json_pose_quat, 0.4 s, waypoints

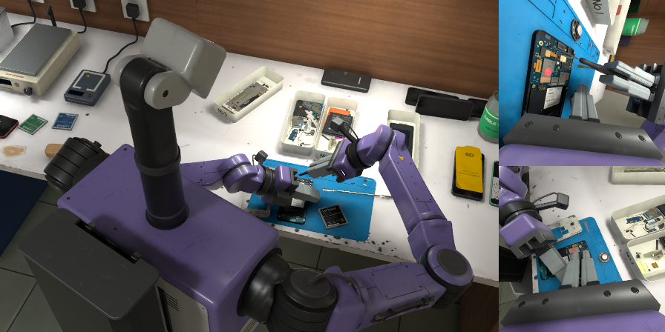R 520 -19 74, -15 69 -71, 98 21 0, 7. L 481 -43 33, 57 -67 -47, 24 -41 88, 0. Base. Camera -346 -445 1165, 54 39 -75, 58 -81 0
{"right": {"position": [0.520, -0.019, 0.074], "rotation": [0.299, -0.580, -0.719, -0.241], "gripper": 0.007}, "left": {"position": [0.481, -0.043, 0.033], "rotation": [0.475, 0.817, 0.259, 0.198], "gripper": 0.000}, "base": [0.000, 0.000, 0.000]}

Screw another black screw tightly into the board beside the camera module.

{"right": {"position": [0.520, -0.019, 0.072], "rotation": [0.299, -0.577, -0.721, -0.240], "gripper": 0.000}, "left": {"rotation": [0.475, 0.817, 0.257, 0.202]}}
